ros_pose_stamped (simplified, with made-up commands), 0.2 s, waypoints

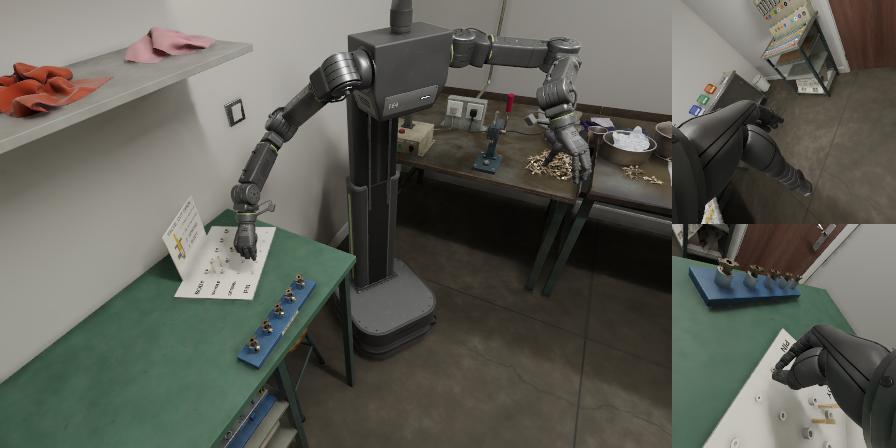R 146 -589 61, 0 0 -100, 87 -49 0, 0, tips 13 33 104, 14 46 106, 6 36 61, -9 34 54, -18 33 49. L 523 221 316, 0 0 -100, -100 0 0, 81, tips 13 10 103, 18 -89 104, 3 -90 105, -11 -90 102, -24 -88 86. Base. Camera 1047 -675 880, -71 30 -64, 44 90 -6
right_pose: {position: {x: 0.1458, y: -0.5886, z: 0.0612}, orientation: {x: -0.862, y: -0.507, z: -0.001, w: 0.001}}
right_gripper: {position: 0.0000}
right_thumb: {thumb_x: 0.0127, thumb_y: 0.0331, thumb_z: 0.1044}
right_index: {index_x: 0.0141, index_y: 0.0460, index_z: 0.1057}
right_middle: {middle_x: 0.0055, middle_y: 0.0362, middle_z: 0.0610}
right_ring: {ring_x: -0.0087, ring_y: 0.0338, ring_z: 0.0543}
right_little: {little_x: -0.0177, little_y: 0.0328, little_z: 0.0490}
left_pose: {position: {x: 0.5226, y: 0.2212, z: 0.3161}, orientation: {x: 0.707, y: -0.707, z: 0.000, w: 0.001}}
left_gripper: {position: 0.0806}
left_thumb: {thumb_x: 0.0126, thumb_y: 0.0103, thumb_z: 0.1033}
left_index: {index_x: 0.0177, index_y: -0.0890, index_z: 0.1043}
left_middle: {middle_x: 0.0033, middle_y: -0.0895, middle_z: 0.1053}
left_ring: {ring_x: -0.0105, ring_y: -0.0901, ring_z: 0.1021}
left_little: {little_x: -0.0237, little_y: -0.0879, little_z: 0.0857}
base: {forward: 0.0000, left: 0.0000, turn_left: 0.000}

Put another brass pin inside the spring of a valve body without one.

right_pose: {position: {x: 0.2151, y: -0.6008, z: 0.0791}, orientation: {x: -0.847, y: -0.531, z: 0.000, w: 0.001}}
right_thumb: {thumb_x: 0.0132, thumb_y: 0.0349, thumb_z: 0.1038}
right_index: {index_x: 0.0144, index_y: 0.0437, index_z: 0.1050}
right_middle: {middle_x: 0.0055, middle_y: 0.0361, middle_z: 0.0610}
right_ring: {ring_x: -0.0087, ring_y: 0.0339, ring_z: 0.0542}
right_little: {little_x: -0.0174, little_y: 0.0328, little_z: 0.0488}
left_pose: {position: {x: 0.5230, y: 0.2209, z: 0.3160}, orientation: {x: 0.707, y: -0.707, z: 0.000, w: 0.001}}
base: {forward: 0.0000, left: 0.0001, turn_left: 0.000}
